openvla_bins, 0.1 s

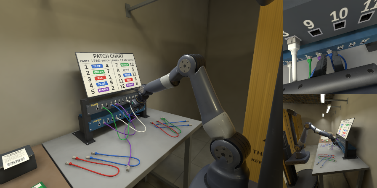R -64 122 1019, -44 66 60, 68 -20 71, 19. Base. Camera 1298, -3 -97 -22

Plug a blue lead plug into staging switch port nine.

134 117 119 128 128 128 45 128 128 128
